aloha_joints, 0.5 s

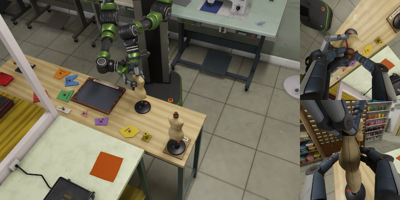R joints 2 23 59 83 -90 -3, 687 -24 240, 64 75 -17, 76 -65 0, 42, tips 0 -32 145, 12 28 146, -12 28 146. L joints -26 41 71 -25 -81 -143, 692 -26 305, -2 0 -100, 97 25 -2, 11, tips 0 15 143, 12 -17 146, -12 -9 143. Torso joints 816. Base. Camera 1709 183 1338, -62 -10 -78, -5 100 -8
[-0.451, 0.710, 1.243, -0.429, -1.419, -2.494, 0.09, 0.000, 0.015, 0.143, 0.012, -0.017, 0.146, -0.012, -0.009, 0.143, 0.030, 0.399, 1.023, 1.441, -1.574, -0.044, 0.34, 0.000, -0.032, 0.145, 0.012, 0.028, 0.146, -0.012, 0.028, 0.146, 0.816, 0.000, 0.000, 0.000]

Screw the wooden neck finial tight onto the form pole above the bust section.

[-0.461, 0.726, 1.217, -0.512, -1.464, -2.352, 0.14, 0.000, 0.019, 0.143, 0.012, -0.019, 0.146, -0.012, -0.011, 0.143, 0.032, 0.402, 1.015, 1.442, -1.573, -0.046, 0.22, 0.000, 0.002, 0.133, 0.012, 0.000, 0.135, -0.012, 0.002, 0.137, 0.816, 0.000, 0.000, 0.000]
